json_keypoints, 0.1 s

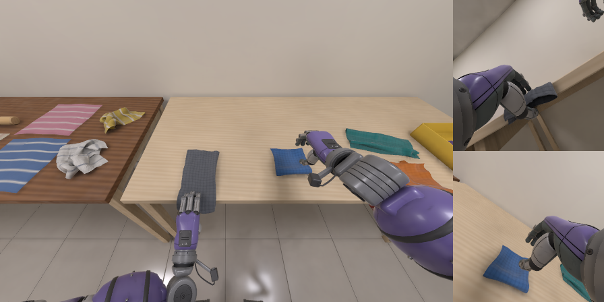R 496 -241 929, 45 1 -90, 90 1 45, 44, tips 15 17 124, 21 76 125, 4 76 125, -12 77 122. L 383 99 796, 90 1 -43, -43 0 -90, 44, tips 15 -18 125, 21 -77 125, 4 -77 125, -13 -75 121. Base. Head 0 48. Camera 171 0 1292, 67 0 -74, 0 -100 0
{"right": {"points": [442.1, -242.1, 1035.9, 467.0, -241.5, 914.3, 524.1, -241.1, 942.7], "thumb": [14.8, 17.3, 124.3], "index": [21.1, 76.1, 125.3], "middle": [3.9, 76.1, 125.4], "ring": [-12.5, 76.8, 121.6]}, "left": {"points": [274.5, 97.7, 847.4, 369.0, 98.8, 766.7, 396.7, 98.8, 824.9], "thumb": [15.1, -17.6, 124.6], "index": [20.9, -76.8, 125.2], "middle": [4.3, -77.3, 125.1], "ring": [-12.7, -74.7, 121.4]}, "base": [0.0, 0.0, 0.000], "head": [0.002, 0.837]}

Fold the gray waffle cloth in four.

{"right": {"points": [442.0, -242.1, 1035.7, 467.0, -241.6, 914.1, 523.9, -241.1, 942.5], "thumb": [15.0, 16.9, 124.3], "index": [21.1, 76.0, 125.3], "middle": [3.9, 76.6, 125.4], "ring": [-12.5, 77.3, 121.6]}, "left": {"points": [271.5, 97.7, 850.3, 368.0, 98.8, 773.8, 391.8, 98.8, 823.9], "thumb": [15.1, -21.6, 124.5], "index": [20.9, -71.6, 125.2], "middle": [4.3, -72.0, 125.2], "ring": [-12.7, -71.0, 121.4]}, "base": [0.1, -0.1, 0.000]}
